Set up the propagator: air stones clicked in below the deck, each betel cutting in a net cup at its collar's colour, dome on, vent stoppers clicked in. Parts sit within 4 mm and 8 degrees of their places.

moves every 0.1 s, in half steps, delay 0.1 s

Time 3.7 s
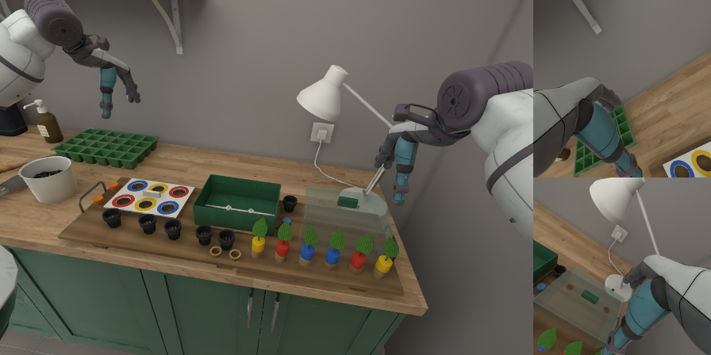C534 R579575370500600501513499599119t521486652i530630654m506630655e595557237 L400573441500600500487500401119t522514652i530370654m506370654e316580360

hold
B499498500
B497492500
B493483500
B490475500
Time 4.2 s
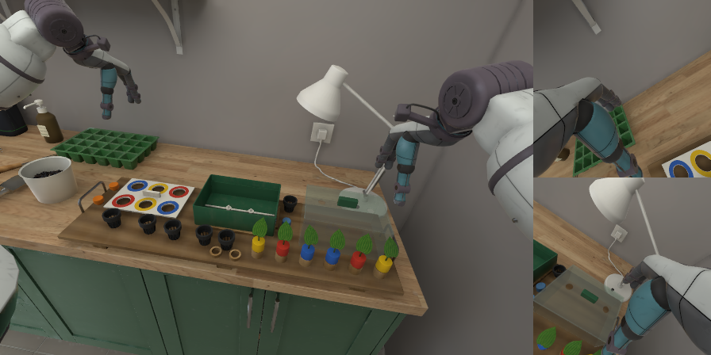C534 R580575369500600501513499599119t521486652i530630654m506630655e597557236 L402573440501600500487500401119t522514652i530370654m506370654e319580358

B487470500
B486467500
B487468500
B488471500
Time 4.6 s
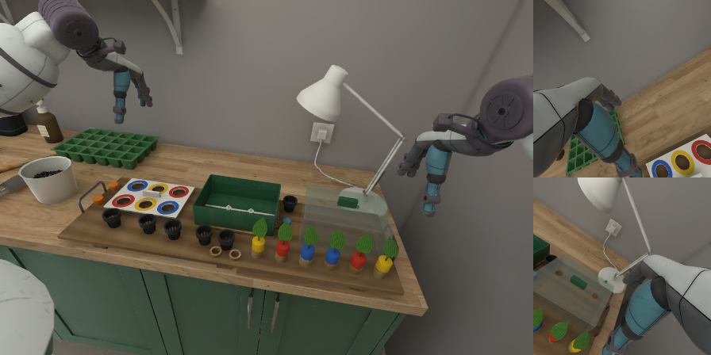C534 R594575361500600501513499599119t521486652i530630654m506630655e610557228 L416572432500600500487500401119t522514652i530370654m506370654e331580351

B490477500
B493484500
B497492500
hold
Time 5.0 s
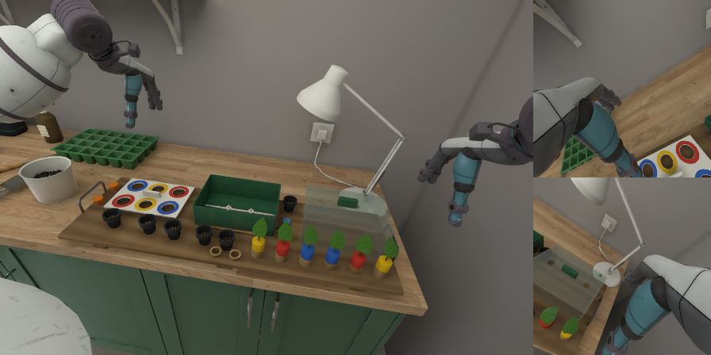C534 R601575357500600501513499599119t521486652i530630654m506630655e617557224 L423572428500600500487500401119t522514652i530370654m506370654e338579347

hold
hold
hold
hold
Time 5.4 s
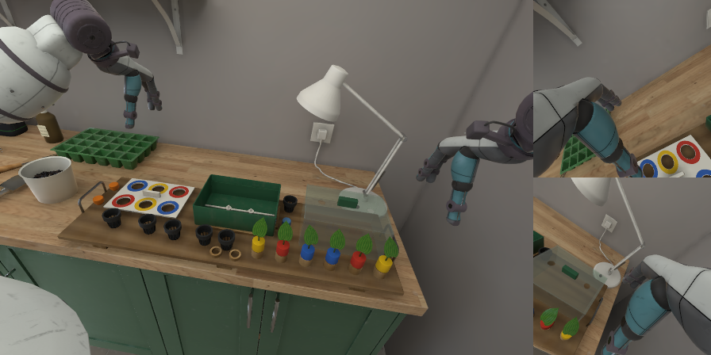C534 R600575358500600501513499599119t521486652i530630654m506630655e616557225 L421573429500600500487500401119t522514652i530370654m506370654e338580347

hold
hold
hold
hold
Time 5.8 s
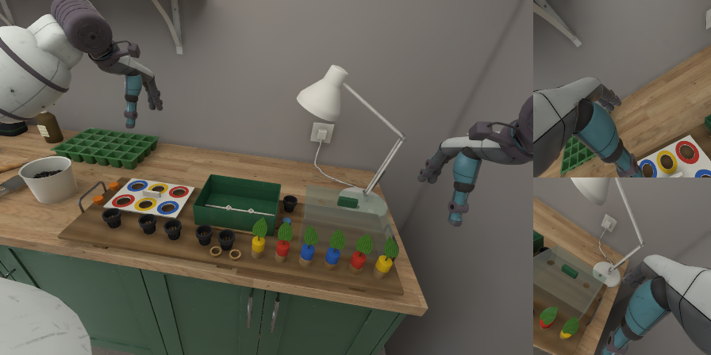C534 R600575358500600501513499599119t521486652i530630654m506630655e616557224 L422573428500600500487500401119t522514652i530370654m506370654e338580347

hold
R501496498 L501496498
R501486498e500488497 L501484498e515514510
R500470497e498470496 L500468497e528516520
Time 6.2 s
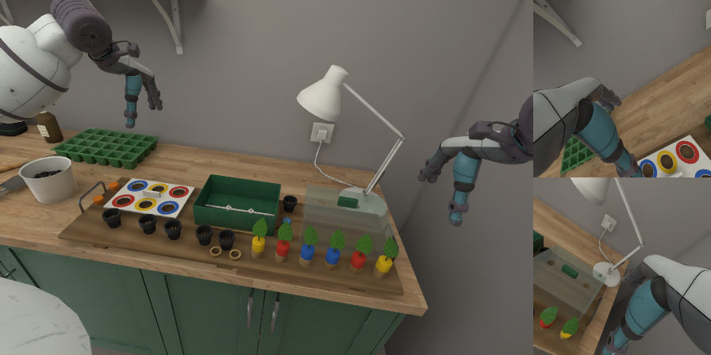C534 R600574357500600501513499599119t521486652i530630654m506630655e616557224 L422571428500600500487500401119t522514652i530370654m506370654e339580348

R498454499e496452495 L500454500e535508520
R498444499e493442495 L498444499e537494517
R500446500e493444495 L501446498502500501500e532486513
R501454498e496452495 L500456500e526484508
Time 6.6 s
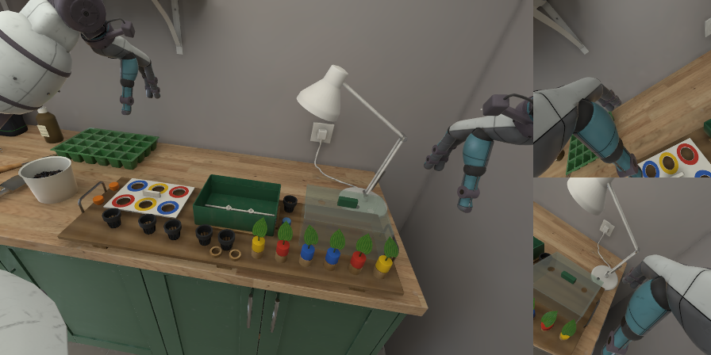C534 R600563357500600501513499599119t521486652i530630654m506630655e615545224 L422560428501600501487501401119t522514652i530370654m506370654e346580352

R502458501e498454496 L502460501e523480506
R500456503e496450495 L502456501e524476507
R499456502e495450497 L502458501e527478507
R500460500e498454496 L499462502e527482507
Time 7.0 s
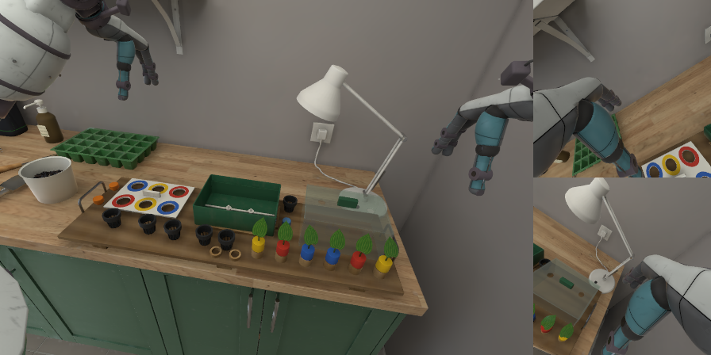C534 R600554357500600501513499599119t521486652i530630654m506630655e614535223 L422551428501600501487501401119t522514652i530370654m506370654e351575353

R502466501e501458496 L500470503499500502500e525486506
R500482503e501470498 L502484501e527498507
R500498503 L500500503e520510507
L500506503e515514506
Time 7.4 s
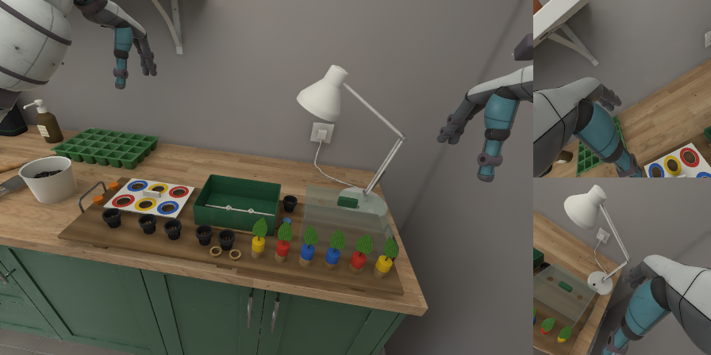C534 R600550357500600501513499599119t521486652i530630654m506630655e614529223 L422547428500600501487501401119t522514652i530370654m506370654e356575354

Le508504503
L500496500500500500500
L500496497
Lm500501500
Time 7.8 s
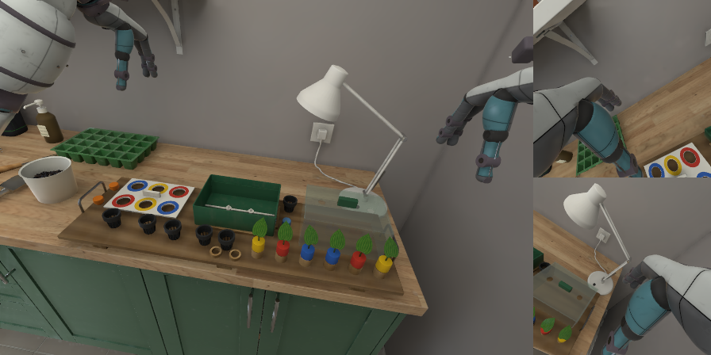C534 R600550358500600501513499599119t521486652i530630654m506630655e614529223 L422548428500600500487500401119t522514652i530370654m506370654e357576355

Li498500500m500515501
Li495500500m500553484
Li493500499m502569455
Li494500499m503551447
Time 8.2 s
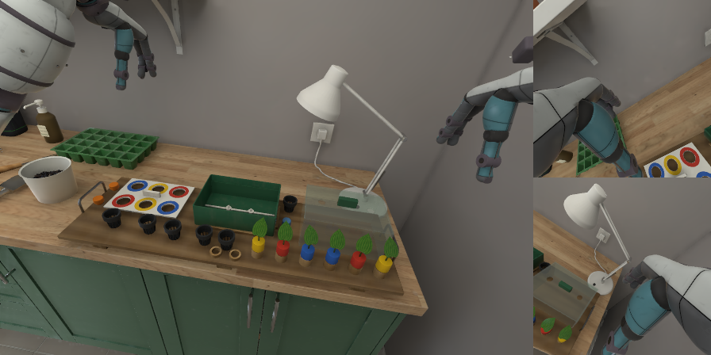C534 R600550358500600501513499599119t521486652i530630654m506630655e614529223 L422547428500600500487500401095t522514652i525371653m506425635e357576355

Lm502520462
hold
Lm500502492
Lm500500495
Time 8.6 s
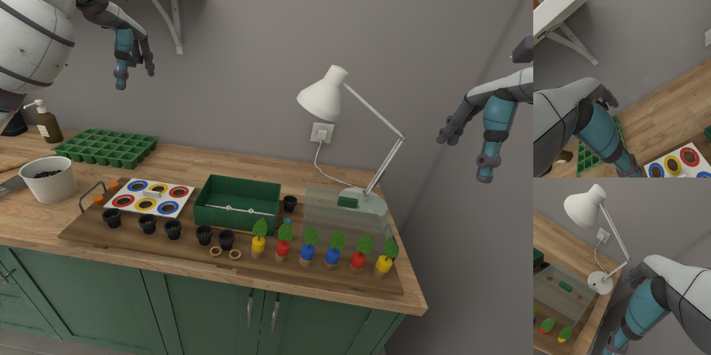C534 R600550358500600501513499599119t521486652i530630654m506630655e614529223 L422547428500600500487500401085t522514652i522371653m508446597e357576355

hold
Le494494498
Le477478491
Le457456482
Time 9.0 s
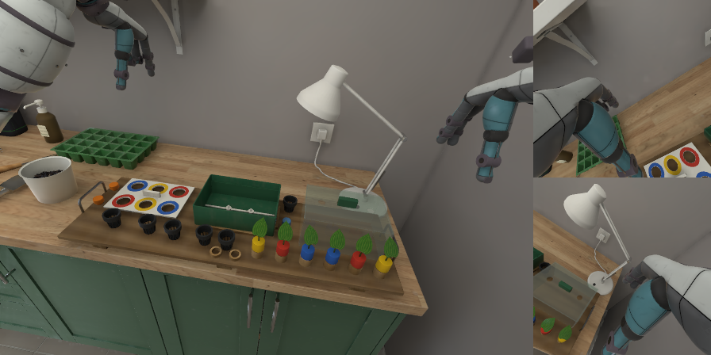C534 R600550358500600501513499599119t521486652i530630654m506630655e614529223 L422548428500600500487500401085t522514652i522371653m508445593e355574354

Le455450478
L498498499e456448476
Le457446474
Re500508503 Le460450474
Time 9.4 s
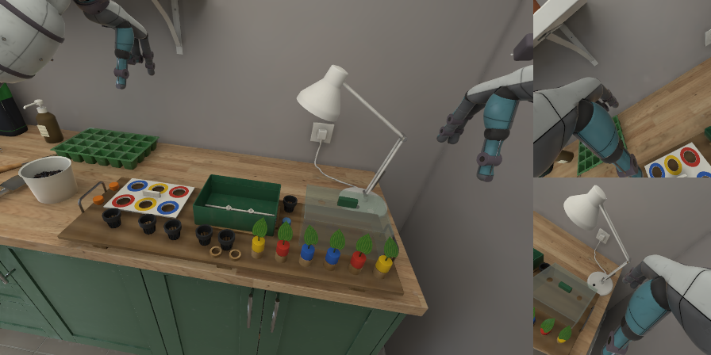C534 R600550358500600501513499599119t521486652i530630654m506630655e614529223 L422548428499600500487500401085t522514652i522371653m508445593e346563349

Le464444472
Le465446470
Le471446472
Le474448472
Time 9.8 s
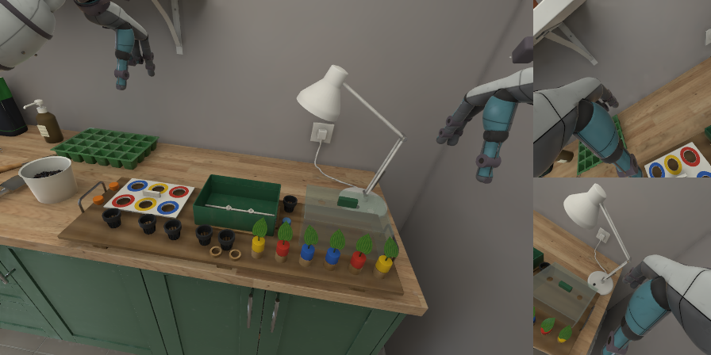C534 R600550358500600501513499599119t521486652i530630654m506630655e614529223 L422547428499600500487500401085t522514652i522371653m508445593e339552344

L500498500e478448472
Le481448472
Le484446471
Le487460476
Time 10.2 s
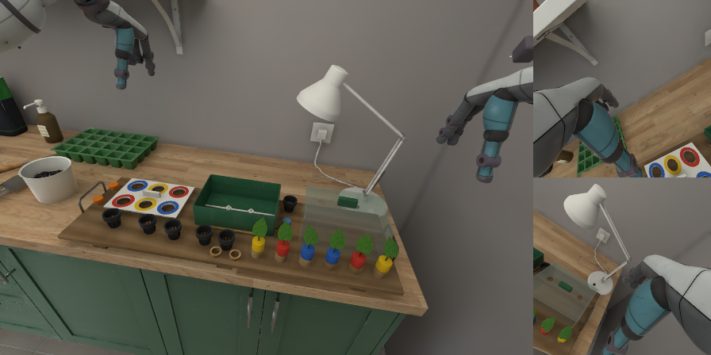C534 R600550358500600501513499599119t521486652i530630654m506630655e614529223 L422548428499600500487500401085t522514652i522371653m508445593e336541338

hold
hold
hold
hold
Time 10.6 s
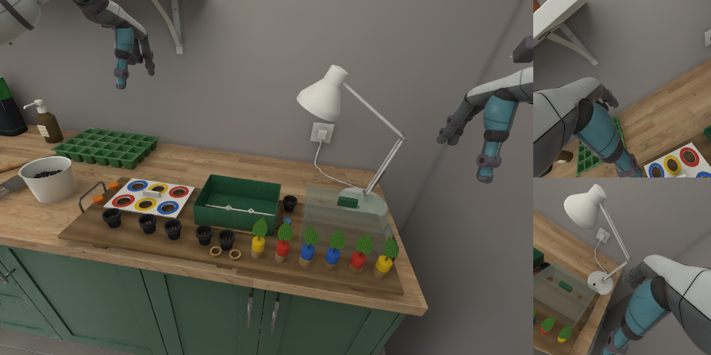C534 R600550358500600501513499599119t521486652i530630654m506630655e614529223 L422547428500600500487500401085t522514652i522371653m508445593e335539337

hold
L522510489500504497500t500498501i500509502
L546522476500508497500t500494501i500513502
L570536466498512496500t500491501i500514501e512506511
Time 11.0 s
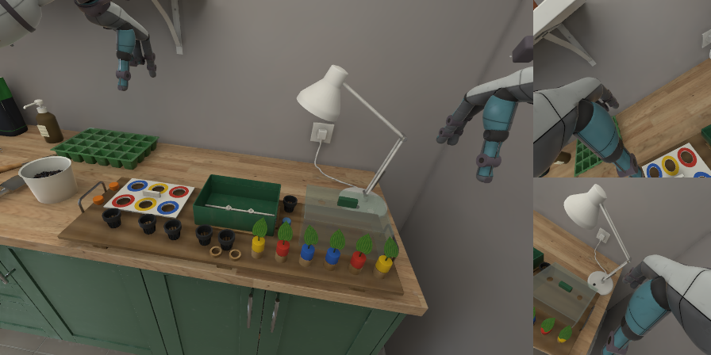C534 R600550358500600501513499599119t521486652i530630654m506630655e614529223 L426550426501600500484500401079t522512652i522379654m508445593e335540338

L584540461498514496500t500489501i500511500
L592542457496514495500t500489501i500510500
L593544455496514495500i500510500
L592544457497516493500t500496498i500511500e525514520
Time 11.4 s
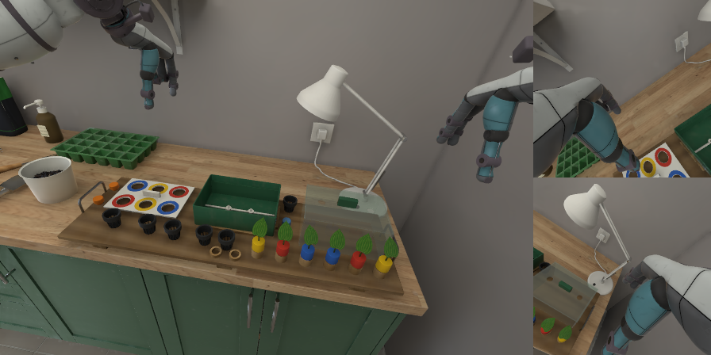C534 R600550358500600501513499599119t521486652i530630654m506630655e614529223 L444558417504600498475499403058t522498654i522394654m508445593e340542341

L592544457497516493500t500494499i500511500e528510520
L589542457497516493500t500491499i500511500
L592544457497516493500t499490500i500510500
L592544457497516493500t500490500i501510500
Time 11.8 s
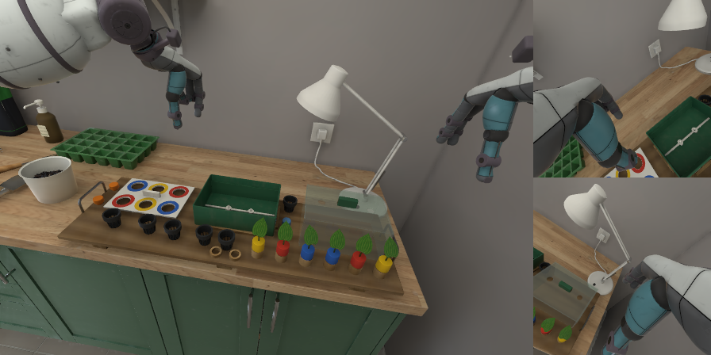C534 R600550358500600501513499599119t521486652i530630654m506630655e614529223 L463567408508600496464499407042t521489653i522408654m508445593e346545346

L590544459496514495500t500489500i500504500e540514523
L590544459496514495500t500489500i500504500e543512523
L592544457497516493500t500489500e544518524
L592544457497516493500t500499500i500501500e550522526
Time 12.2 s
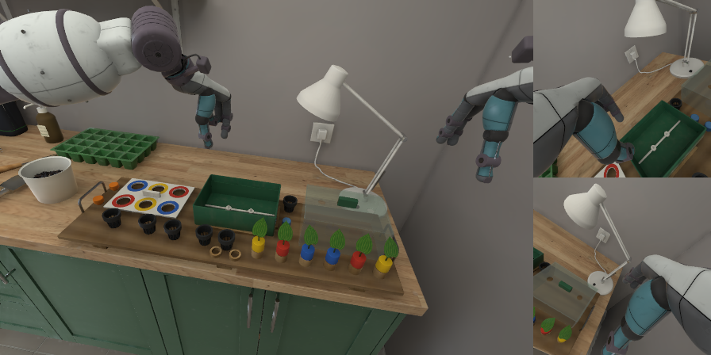C534 R600550358500600501513499599119t521486652i530630654m506630655e614529223 L482576399510599493454498411026t521476653i522413655m508445593e355548351

R500500500 L592544457497516493500t500499500i500505500m500500498e552520524
L592544457499516494500i500501500m500501500
L592546457499516494500t500496500
L589550457497514493500t500495500i500498500m500500501
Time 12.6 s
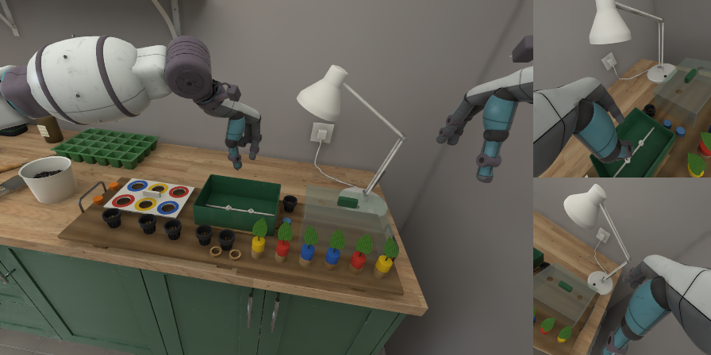C534 R600550358500600501513499599119t521486652i530630654m506630655e614529223 L501585390513599490444499417023t521474653i523415655m508446593e367553356

L584556461497514493500t500499500i500499500e552534520
L570570466497514493500t500497499i500504499m500500498e543536516
L557582474498514496500t500499500i499500500m501500500
L534582483498508496500i499500500m501500500
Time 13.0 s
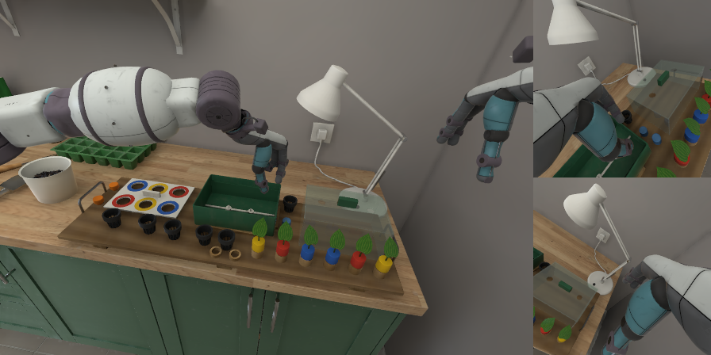C534 R600550358500600501513499599119t521486652i530630654m506630655e614530223 L517599382514598487436499423019t522471653i523417654m509446592e377561359

L517568493t500496500i500503500m500500499
L504540498t500494499i501506499m500501496
L500516500t500499500i500498500m499500501
hold
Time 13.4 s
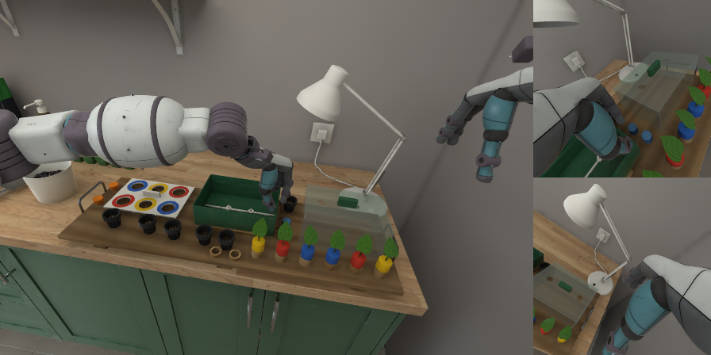C534 R600550358500600501513499599119t521486652i530630654m506630655e614530223 L519608381516598486435500424014t522467652i523419654m509446590e378567360

hold
L516512487502500501500
L532528476503500502500t500501500e535500505
L542542468502500504500e544504507
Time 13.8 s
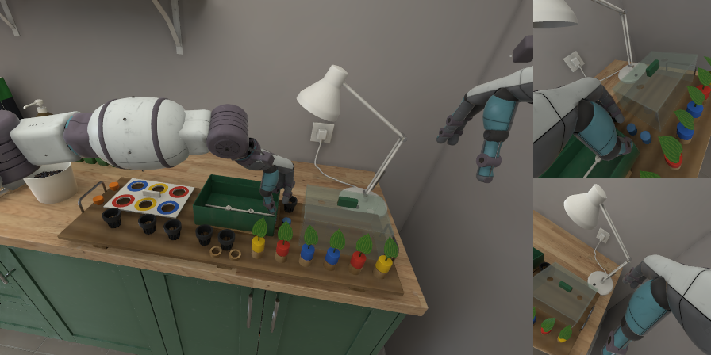C534 R600550358500600501513499599119t521486652i530630654m506630655e614529223 L522611379515598487435500424018t522469653i523415654m508446593e381567361

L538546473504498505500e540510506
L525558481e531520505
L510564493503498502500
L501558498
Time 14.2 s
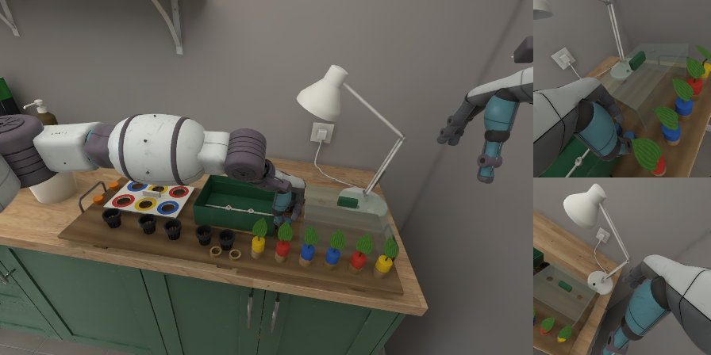C534 R601550358500600501513499599119t521486652i530630654m506630655e614529223 L527622375512599489436500423019t521469653i523415654m508446593e387571362

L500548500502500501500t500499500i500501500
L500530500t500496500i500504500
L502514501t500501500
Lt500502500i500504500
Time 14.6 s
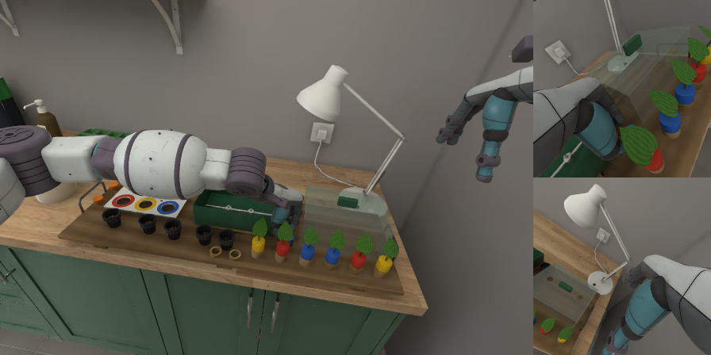C534 R600550358500600501513499599119t521486652i530630654m506630655e614529223 L527629375512599490436500423015t522468653i523418655m508446593e387575362

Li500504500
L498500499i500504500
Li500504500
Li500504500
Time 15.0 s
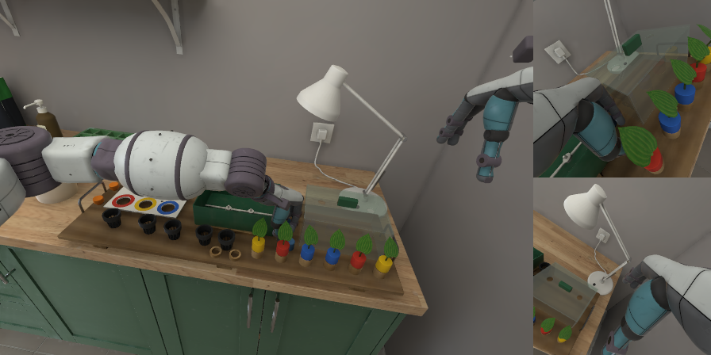C534 R600550358500600501513499599119t521486652i530630654m506630655e614529223 L527629375512599490436500423016t521470653i523422655m508446593e387575362

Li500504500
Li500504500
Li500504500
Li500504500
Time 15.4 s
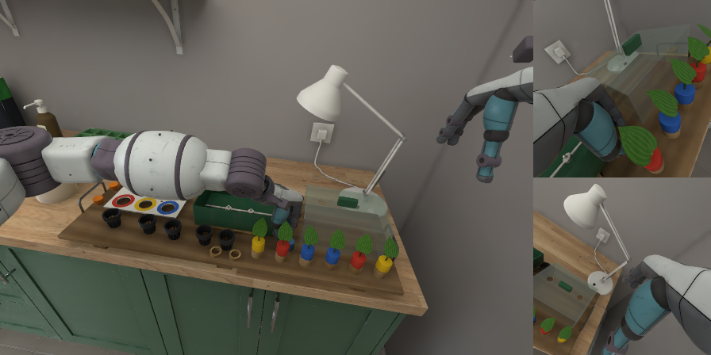C534 R600550358500600501513499599119t521486652i530630654m506630655e614529223 L527629375512599490436500423013t521470653i524427655m508446593e387575362

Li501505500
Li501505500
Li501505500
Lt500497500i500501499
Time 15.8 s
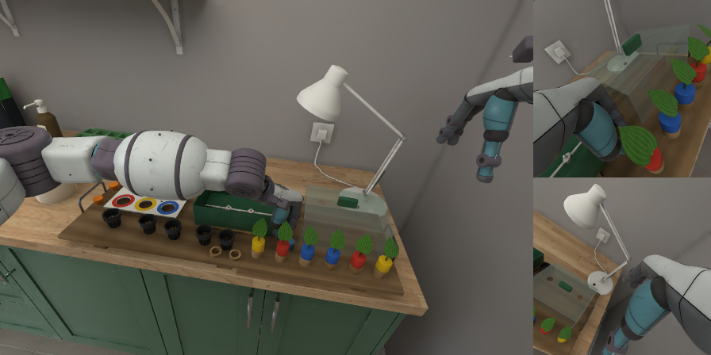C534 R600550358500600501513499599119t521486652i530630654m506630655e614529223 L527629375512599490436500423010t521470653i525433655m508446593e387575362

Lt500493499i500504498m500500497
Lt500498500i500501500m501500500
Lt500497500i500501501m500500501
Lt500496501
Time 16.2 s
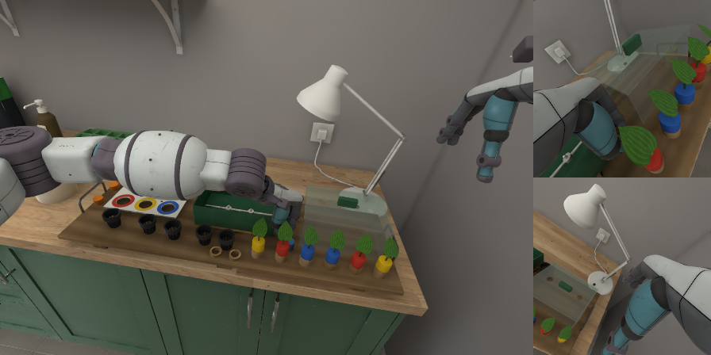C534 R600550358500600501513499599119t521486652i530630654m506630655e614529223 L527629375512599490436500423005t521466653i525435655m509446593e387575362

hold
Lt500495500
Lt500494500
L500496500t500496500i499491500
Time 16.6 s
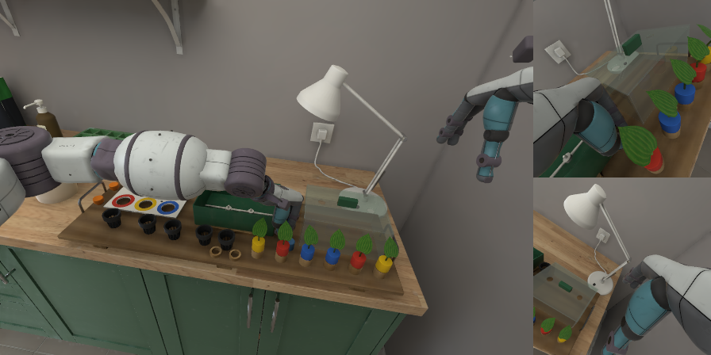C534 R600550358500600501513499599119t521486652i530630654m506630655e614529223 L527629375512599490436500423000t522460653i525435655m508446593e387575362

L500480503t500501500i499487500
L500458507500498500500t500506500i498485500e503470500
L499434509502496504500t500510500i498487500e506452499
L500424514504490508500t500509500i499491500e518440498
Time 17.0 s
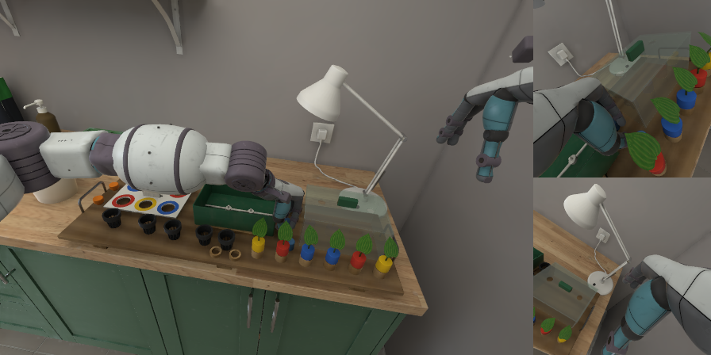C534 R600550358500600501513499599119t521486652i530630654m506630655e614529223 L527622376511599490437500423011t522464653i523420655m508446593e387570362

L502430528511480515500e541432497
L501446540514472522500e557426496
L502464543514472522500
L502480536512478518500
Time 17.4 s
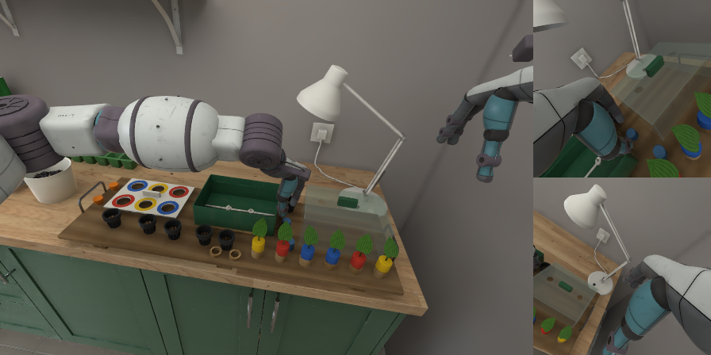C534 R600550358500600501513499599119t521486652i530630654m506630655e614529223 L527610384500600499450499413019t521469653i523415655m508446593e397557361

L501490523
hold
L497502500502500501500
L498502499
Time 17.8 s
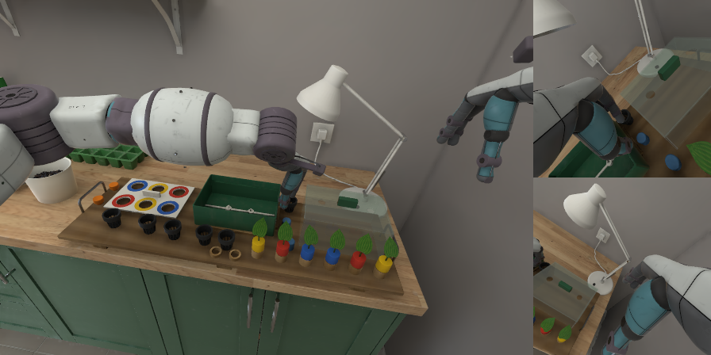C534 R600550358500600501513499599119t521486652i530630654m506630655e614529223 L526609387496600502455500411019t521469653i523415655m508446593e400554360

L501506498
L504524501
L507542500500500503500
L507554500e512518504
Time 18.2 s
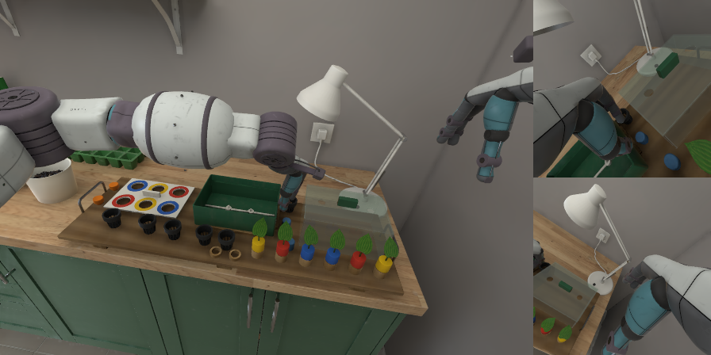C534 R600550358500600501513499599119t521486652i530630654m506630655e614530223 L527613386495600502455500411019t521469653i523415655m508446593e401556361

L507554500
L504556498
L501554498502500501500
L500546500
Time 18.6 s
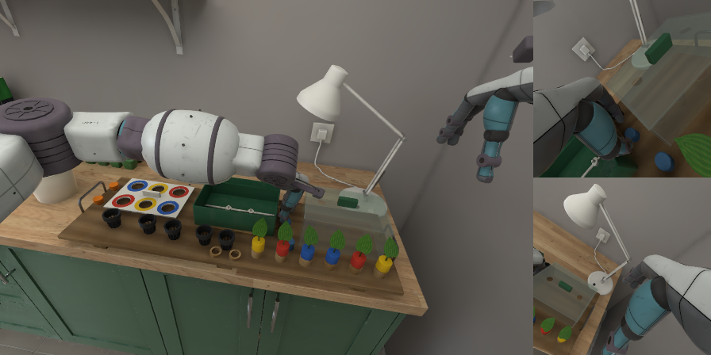C534 R600550358500600501513499599119t521486652i530630654m506630655e614529223 L528624386494600503455500411019t521469653i523415655m508446593e403562362

L500534500t500497500i500502500
L500520500t500494500i500505500
L500508500i500505500
L500502500t500495500i500505500
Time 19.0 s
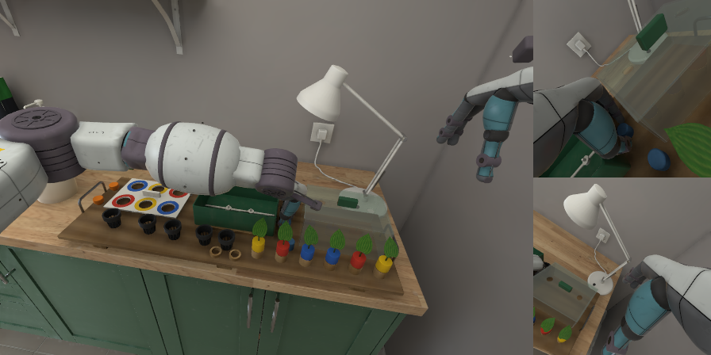C534 R600550358500600501513499599119t521486652i530630654m506630655e614529223 L528629386494600503455500411012t522465653i523419655m508446593e403565362

Lt500496500i501505500
Lt500501500i500501500
Lt500497499i500504499m500500499
Lt501494498i501507498m500501496
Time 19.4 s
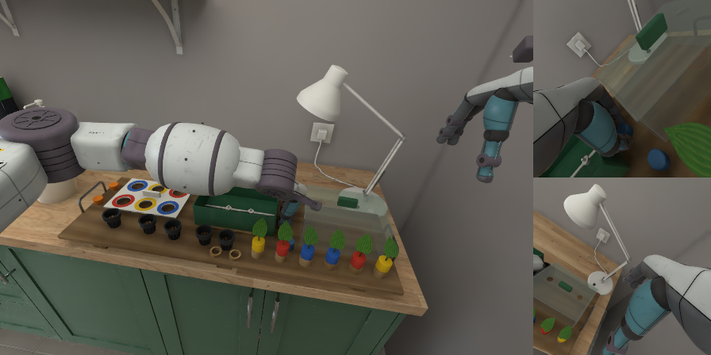C534 R600550358500600501513499599119t521486652i530630654m506630655e614529223 L528629386494600503455500411010t521464653i523421655m508446593e403565362

L500498500
L500490500t500493498i501507498m500500496e498490499
L500468500m500500496e500474497
L500440500m501500496e498466496
